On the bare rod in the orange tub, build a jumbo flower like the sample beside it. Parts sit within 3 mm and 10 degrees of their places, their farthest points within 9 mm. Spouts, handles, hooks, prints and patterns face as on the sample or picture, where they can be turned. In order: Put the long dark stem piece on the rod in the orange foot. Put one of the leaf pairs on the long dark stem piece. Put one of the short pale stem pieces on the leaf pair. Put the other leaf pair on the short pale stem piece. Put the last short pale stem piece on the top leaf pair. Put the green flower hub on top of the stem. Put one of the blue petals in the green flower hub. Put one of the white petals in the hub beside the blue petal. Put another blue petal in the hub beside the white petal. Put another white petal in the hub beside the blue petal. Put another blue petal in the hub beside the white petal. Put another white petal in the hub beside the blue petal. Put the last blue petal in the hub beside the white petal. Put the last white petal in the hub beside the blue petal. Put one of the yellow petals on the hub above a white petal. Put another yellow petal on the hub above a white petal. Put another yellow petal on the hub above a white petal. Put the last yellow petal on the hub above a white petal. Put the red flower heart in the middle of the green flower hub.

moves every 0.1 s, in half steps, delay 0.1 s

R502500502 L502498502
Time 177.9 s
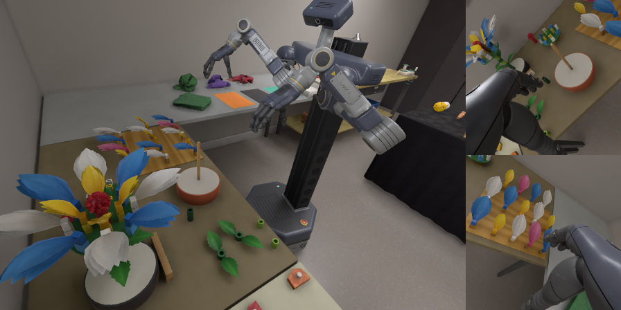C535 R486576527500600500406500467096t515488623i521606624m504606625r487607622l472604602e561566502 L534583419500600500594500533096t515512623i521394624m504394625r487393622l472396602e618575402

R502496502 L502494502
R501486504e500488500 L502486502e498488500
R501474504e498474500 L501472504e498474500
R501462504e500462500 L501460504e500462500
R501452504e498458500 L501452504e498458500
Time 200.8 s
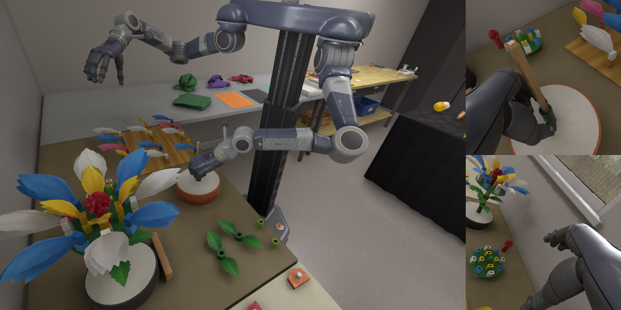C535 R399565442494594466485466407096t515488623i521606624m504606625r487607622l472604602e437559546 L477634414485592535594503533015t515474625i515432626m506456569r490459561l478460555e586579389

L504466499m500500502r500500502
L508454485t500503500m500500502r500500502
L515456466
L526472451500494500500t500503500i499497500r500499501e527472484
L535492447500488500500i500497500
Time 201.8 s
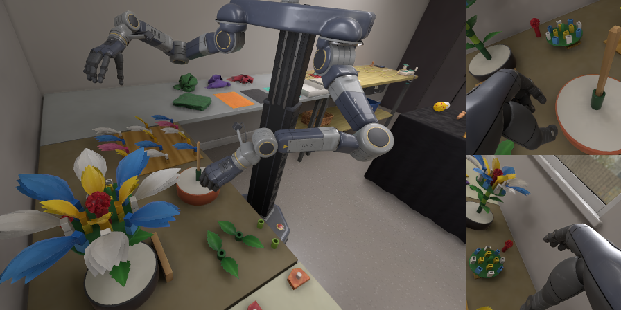C535 R399565442495594466485466407096t515488623i521606624m504606625r487607622l472604602e437559546 L491629392478593531585502553023t515479624i515427625m507456574r490460566l479461559e604576390

L571528422500464498500e549514538
L569528422500464498500
L567532423500464498500
L559532434500468500500
L544528452500474500500
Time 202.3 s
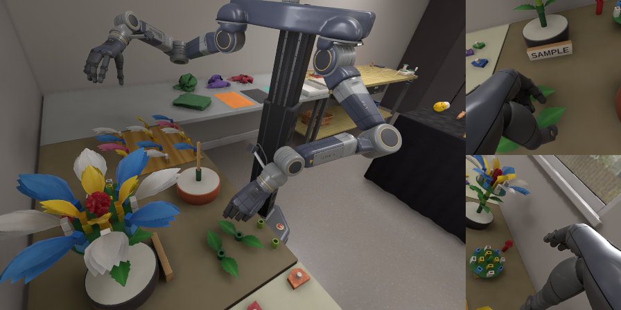C535 R399565442494594467485466407096t515488623i521606624m504606625r487607622l472604602e437559546 L510637369470593523561500579023t515479624i515427625m507456574r490460566l479461559e617581401

L527520472500484498500
L512508490
L502500500500498500500
hold
hold
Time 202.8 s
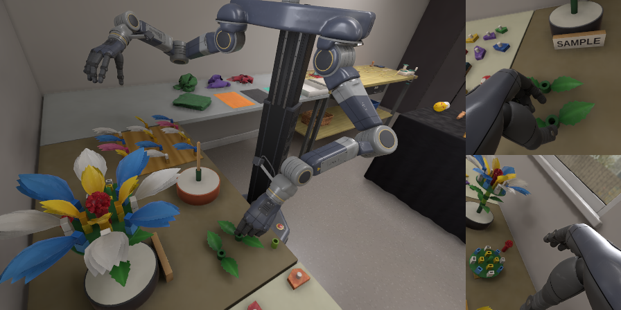C535 R399565442494594467485466407096t515488623i521606624m504606625r487607622l472604602e437559546 L516642362468593519550500586023t515479624i515427625m507456574r490460566l479461559e618584405

hold
hold
hold
L502500502
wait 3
L502522500500504500500e495498491
L502546498498506500500t501496500i500503500e491498491
L500552498t501495500i500504500
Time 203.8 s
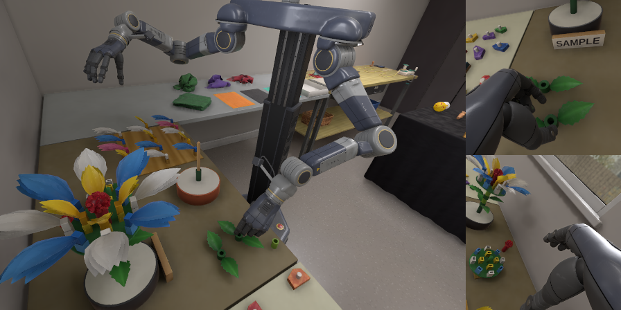C535 R399565442494594467485466407096t515488623i521606624m504606625r487607622l472604602e437559546 L516644362468593520551500586023t515479624i515427625m507456574r490460566l479461559e618584405

L500544502500502500500t500495500
L502526502t500496500i500504500
Lt500497500i500504500
Lt500497500i500504500
Lt500497500i500504500
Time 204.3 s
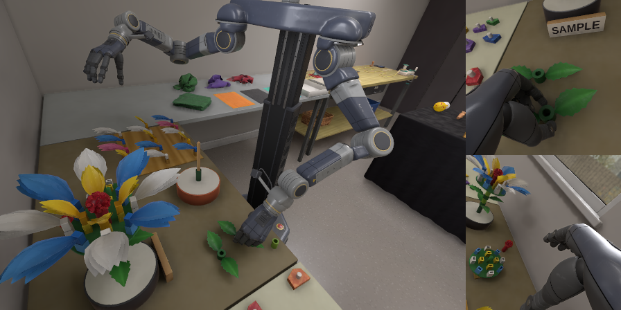C535 R399565442494594467485466407096t515488623i521606624m504606625r487607622l472604602e437559546 L516653362469593520553500585013t515473624i515433625m507456574r490460566l479461559e616585405

Lt500496500i500504500
Lt500498499i500503499m500500499
L502494502t501493498i501507498m500500497r500500498l500499498
L502474502t500491497i501509497r500500497l501500497
L499450506500502500500i501508498m500500497l501500497
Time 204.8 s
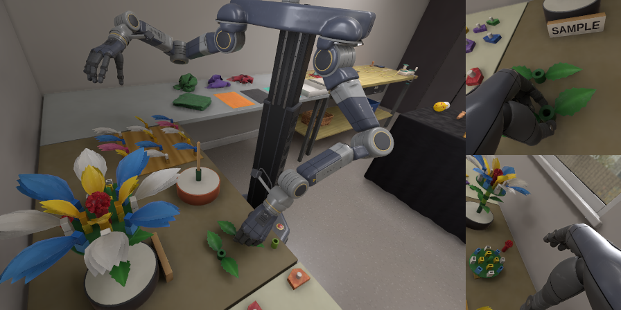C535 R399565442494594467485466407096t515488623i521606624m504606625r487607622l472604602e437559546 L516653362469593520553500585011t515472624i515435625m507456573r490460565l479461559e616585405

L489426517m500500497r500500497l501500497
L479410529500504500500t501492498m500500497r500500497e506482485
L471408542500504500500m500500497l500500498e499482480
L466410547500504500500m500500497r499500497l500500498
L464416551500506500500
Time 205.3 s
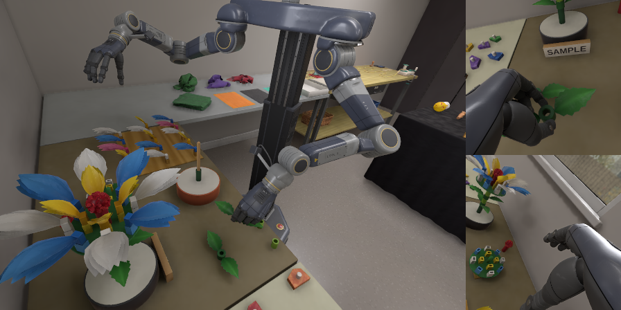C535 R399565442494594467485466407096t515488623i521606624m504606625r487607622l472604602e437559546 L510630369469593520555500583010t515471624i515435625m507456568r491460560l479461554e617581401

L464422547m500500497r500499497l500499498
L471438540502504500500
L479452533m500500497e478488474
L474450536500502500500m500499498r499499499l500499499e472486471
L466438547500504500500e459484465
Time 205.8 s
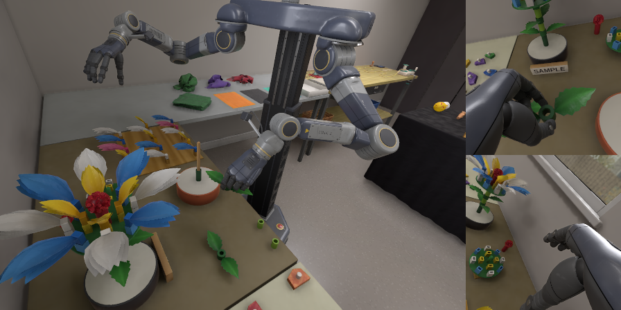C535 R399565442494594467485466407096t515488623i521606624m504606625r487607622l472604602e437559546 L503614380470593522558500581011t515471624i515435625m507456564r491459557l479460552e612579396

L461430557500504500500e445484463
L456430562500504500500r500498499l500499499e434478459
L451434567500506500500e421474459
L451444567e414476466
L456462560500504502500e424482480
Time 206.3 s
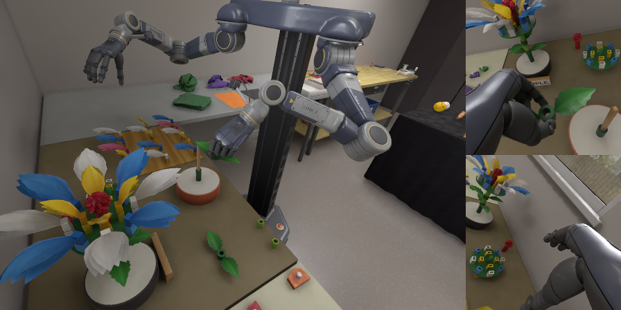C535 R399565442494594467485466407096t515488623i521606624m504606625r487607622l472604602e437559546 L491596395471593523561500579011t515471624i515435625m507455563r490457556l478458551e595574386

L463478553e437488490
L466494551500504500500e440494497
L466504551500506500500e443498501
L471514540500506500500e461504504
L481520527500506500500e479508507
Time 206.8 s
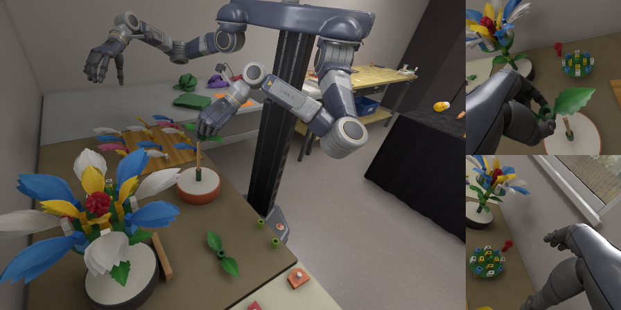C535 R399565442494594467485466407096t515488623i521606624m504606625r487607622l472604602e437559546 L480591410472593523564500577011t515471624i515435625m507455563r490457556l478458551e577571383

L494514515e493506505
L501504504502502502500
hold
L504498501500502500500
hold
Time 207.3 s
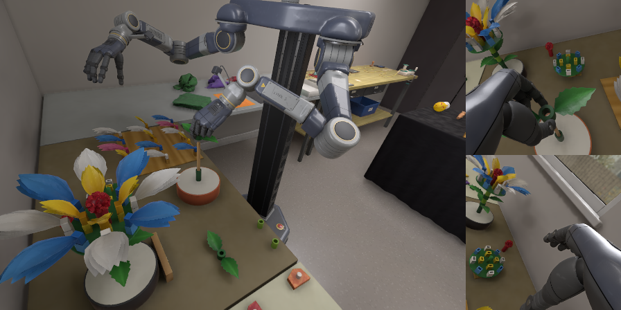C535 R399565442494594467485466407096t515488623i521606624m504606625r487607622l472604602e437559546 L477594414472593525567500575011t515471624i515435625m507455563r490457556l478458551e574572384

hold
L502510500
L502520500500504502500
L502524498
L504526499
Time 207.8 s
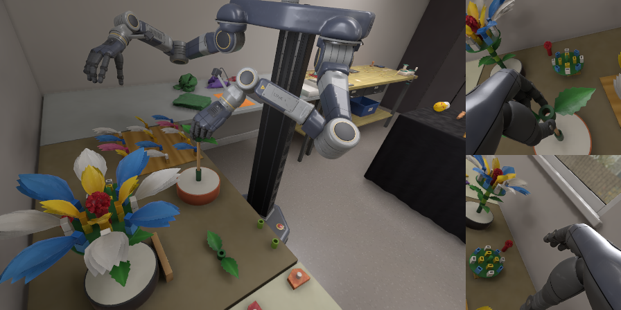C535 R399565442495594466485466407096t515488623i521606624m504606625r487607622l472604602e437559546 L476596414473593525568500573011t515471624i515435625m507455563r490457556l478458551e575573385

L504534501t500493499
L502544500e513518510
L502552500e514518512
L502556500e516522515
L504556501e516524517
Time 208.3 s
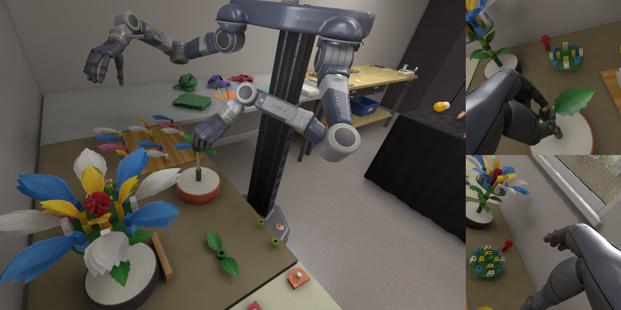C535 R399565442495594466485466407096t515488623i521606624m504606625r487607622l472604602e437559546 L476607414473593525569500573011t515471624i515435625m507455563r490457556l478458551e579578388

L504556501e513522518
L502556500e511520518
L502554500e510518516
L504544503e508516513
L504530501e505510509
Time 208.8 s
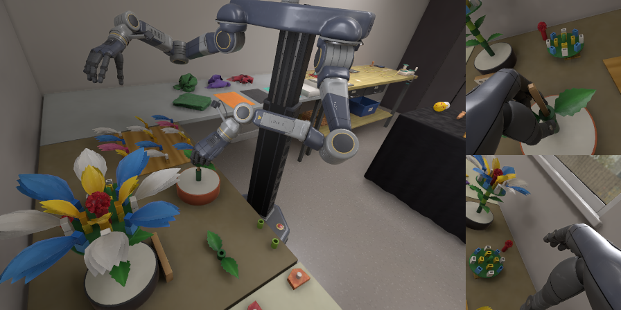C535 R399565442494594466485466407096t515488623i521606624m504606625r487607622l472604602e437559546 L476623414473593525569500573011t515471624i515435625m507455563r490457556l478458551e583584392

L504514501
hold
hold
L502500500
hold
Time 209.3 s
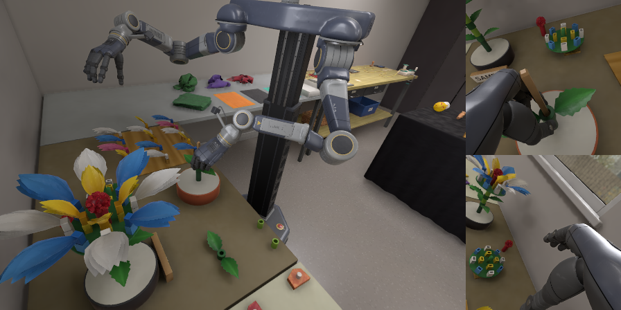C535 R399565442494594466485466407096t515488623i521606624m504606625r487607622l472604602e437559546 L477627414473593525568500573011t515471624i515435625m507455563r490457556l478458551e584585394

hold
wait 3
Lt500496499i500503499
Lt499500500i500501500
Lt500502500i500499500
Lt500503500i500497500
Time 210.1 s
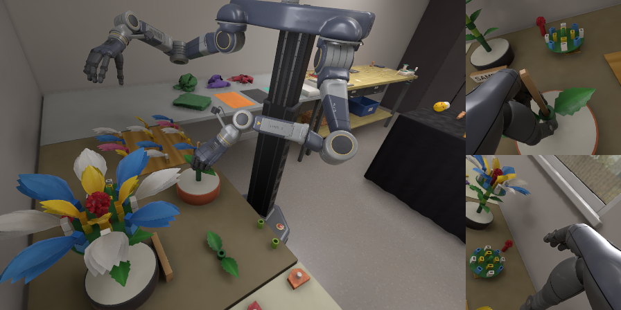C535 R399565442494594466485466407096t515488623i521606624m504606625r487607622l472604602e437559546 L477627414473593525568500573013t515472624i515434625m507455563r490457556l478458551e584585394

Lt500503500
hold
Lm500501505r500502504l500502504
Li500499500m500502507r500501504l500501503
L504486501t500504500i500496500m500502507r500502507l501502506
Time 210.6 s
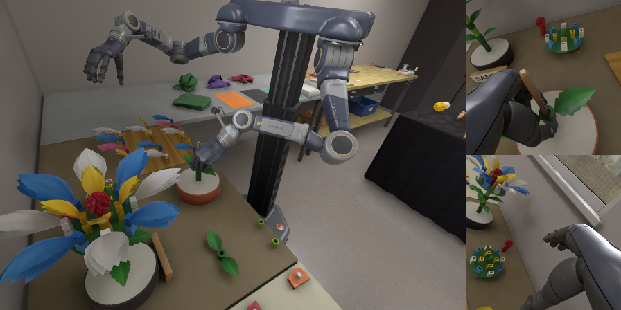C535 R399565442494594466485466407096t515488623i521606624m504606625r487607622l472604602e437559546 L477627414473593525568500573017t515475624i515431625m507456566r490458558l478459553e584585394

L506466499m500500503l501501503
L516454488i500497500m499499504r500500503l500500503
L530456474r500500502l500500502
L547466461t501496500i500502500m500500503r500500503l500501503e549474483
L560482451t501491499i501507499m500500499r500501500l501500500e569472489
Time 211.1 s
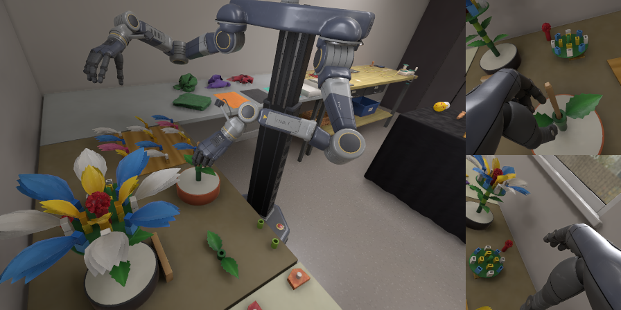C535 R399565442495594466485466407096t515488623i521606624m504606625r487607622l472604602e437559546 L481618410472593525568501573022t515479624i515427625m506457573r490459564l478460558e587583391

L572492443t500498500i500501500m500500501r500500501l501500501e583472497
L581498436500498500500t500502500i500500501r500500501e592468504
L584500432i499498501
L584500432
L584502432500498500500
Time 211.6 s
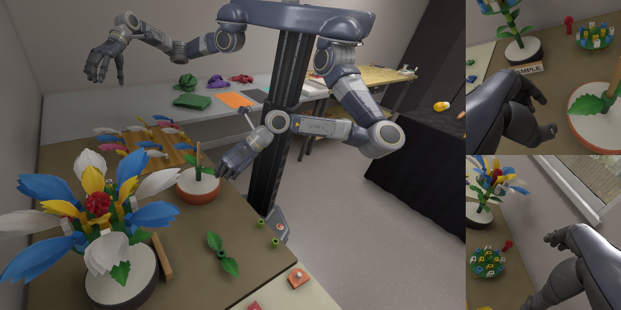C535 R399565442494594466485466407096t515488623i521606624m504606625r487607622l472604602e437559546 L501617393472593525568501574019t515477624i515429626m506457574r490460566l479461559e610574391

L583506434e574446516
L581514434500498498500e565444514
L581522434e552444514
L577530437500498500500e543450513
L570538442e529460509
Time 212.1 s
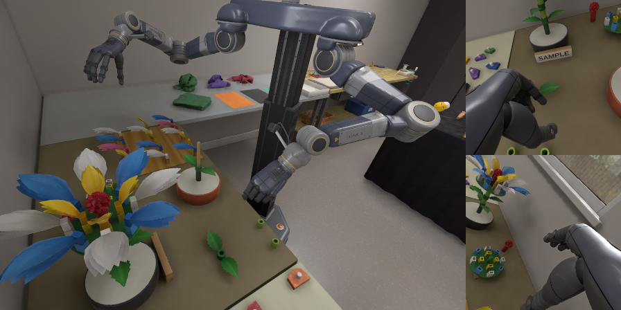C535 R399565442494594466485466407096t515488623i521606624m504606625r487607622l472604602e437559546 L523621374472593524566500575019t515477624i515429626m506457574r490460566l479461559e630560396

L558538454500498500500e516470502
L544532466
L539536470500498500500
L548548463
L548554463500498500500
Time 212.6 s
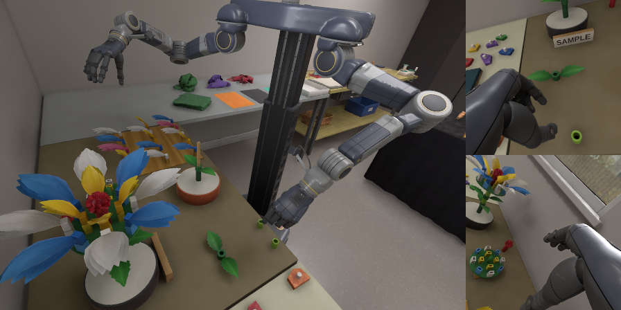C535 R399565442494594467485466407096t515488623i521606624m504606625r487607622l472604602e437559546 L537632362471593524565500576019t515477624i515429626m506457574r490460566l479461559e635553398

L537548471
L523534485
hold
hold
L500498502
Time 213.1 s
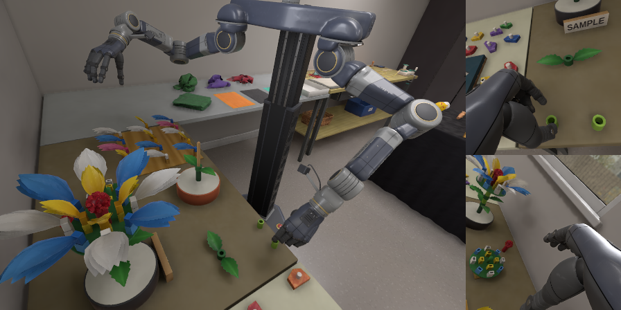C535 R399565442494594467485466407096t515488623i521606624m504606625r487607622l472604602e437559546 L544641356471593524564500577019t515477624i515429626m506457574r490460566l479461559e635560402

hold
L500512500
L500534500
L502548502t500495500i500506500
L502548502e483534505
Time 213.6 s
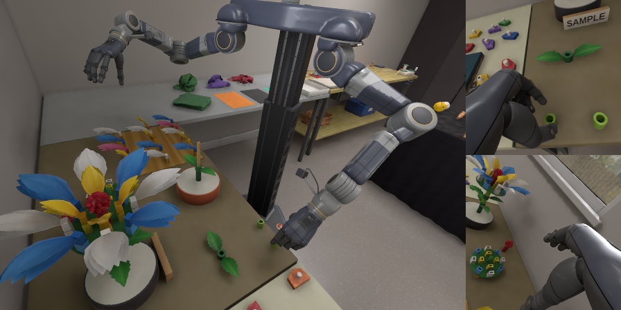C535 R399565442494594467485466407096t515488623i521606624m504606625r487607622l472604602e437559546 L544646356471593524565500576019t515477624i515429626m506457574r490460566l479461559e634563402

L502534502t500495500i500507500e486522502
L502516502t500496500i501507500e492510499
Lt500496500i501507500e498502498
Lt500496500i501507499
Lt500498499i500504498
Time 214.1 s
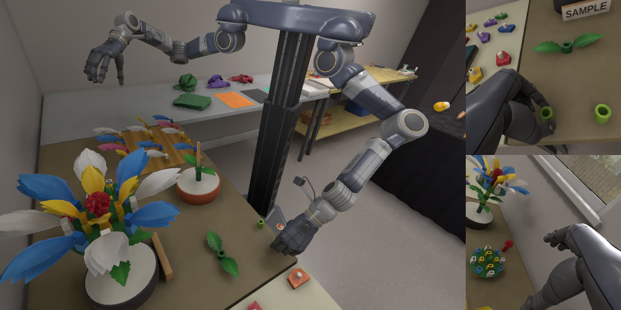C535 R399565442494594467485466407096t515488623i521606624m504606625r487607622l472604602e437559546 L544652356471593524564500576009t515471625i516438626m506457574r490460566l479461559e632568403

Lt501493498i501508497m500500498r500500498l500500499
Lt501488496i501511496m500500497r500500497l500500497
L500488502t501489497i501509497m500500497
L497470504500502500500t500491498i501508498m500500497r500500497l501500497
L486450512500506500500t500493498m500500497r500500497
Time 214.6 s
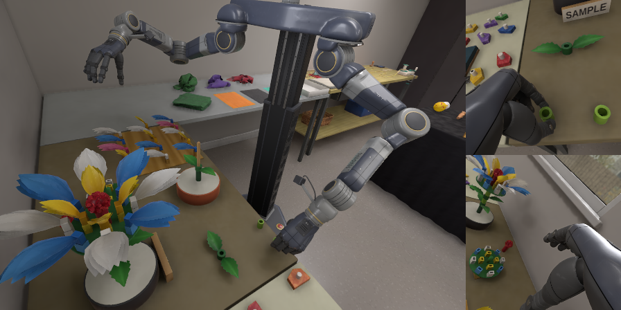C535 R399565442494594467485466407096t515488623i521606624m504606625r487607622l472604602e437559546 L544650356471593524565500576007t515470624i516440625m506456571r490460563l479461557e632567403

L470432526500510500500i501508498m500500497l501499498
L456424538500512500500i501507498m500500497r500500497l500500498
L446422544500514500500m500500497l500500498
L444424548502514500500t501493499m500500497r500499497l500500498e482444463
L444424550502514500500m500500497
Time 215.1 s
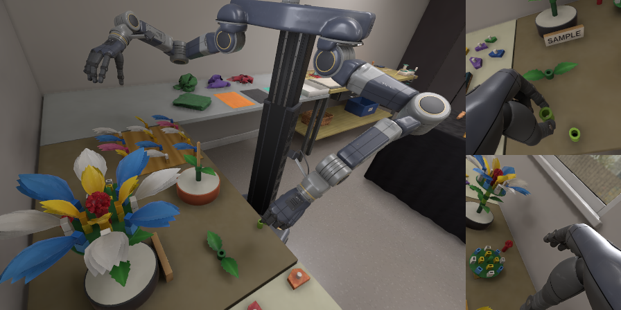C535 R399565442494594467485466407096t515488623i521606624m504606625r487607622l472604602e437559546 L533631365474593527572500569008t515471624i516440626m506456567r490460559l479460553e633554396

L442424549500514500500
L441426551500512500500i501506498m500499499r499499499l500499499
L441426551500512500500e465466468
L441428551502514500500e461468467
L439430551502514500500r500499500e455468467
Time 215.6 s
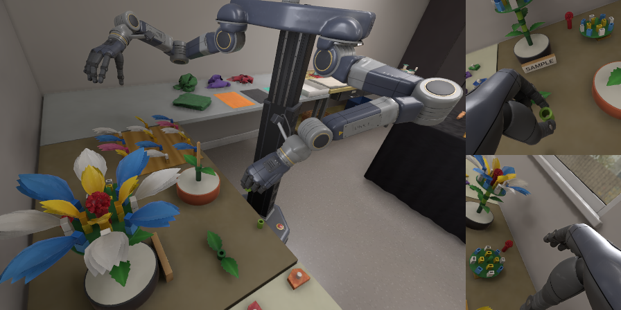C535 R399565442494594467485466407096t515488623i521606624m504606625r487607622l472604602e437559546 L515609380479593530581499558009t515471624i516440625m506455564r490458557l479459552e623540385

L439432553500514502500e450468468
L436436557500514502500
L432442558502514500500
L430452560500514500500e420482469
L432462558500514500500e415482474
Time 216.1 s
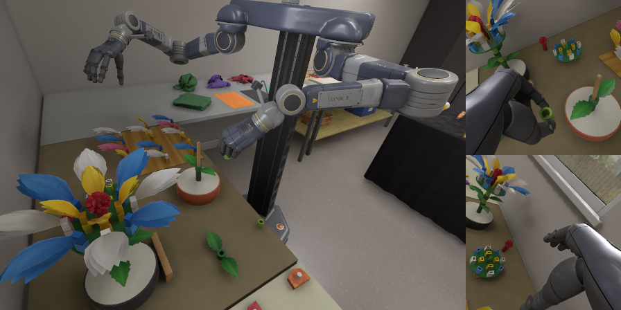C535 R399565442494594467485466407096t515488623i521606624m504606625r487607622l472604602e437559546 L499594394483593533588499548009t515471624i516440625m506455564r490458557l479459552e610534378

L439476551500512502500e428492481
L453488541500508502500e437498488
L457498540500508500500e441504491
L448504546500510500500e426508492
L448510546500510502500e430512495
